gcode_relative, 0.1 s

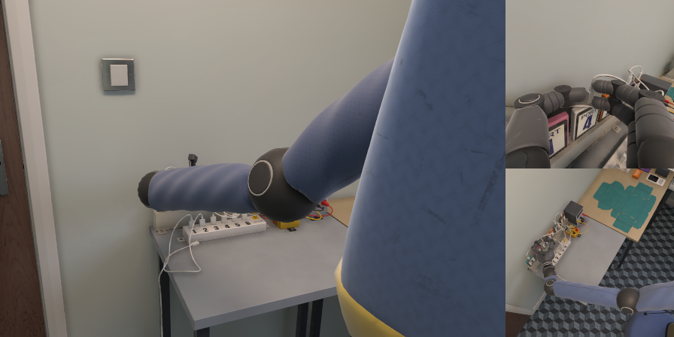R 1034 -461 160, 47 -88 -10, -88 -47 7, 7, tips 0 -16 157, 15 14 159, -15 14 160. Base. Camera 47 349 602, 67 -67 -31, -70 -72 4

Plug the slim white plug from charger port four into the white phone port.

G91 G1 X-0.5 Y0.1 Z1.9 A0.0 B0.0 C0.0 S17.9
M100 (middle) 0.0 1.3 -0.7
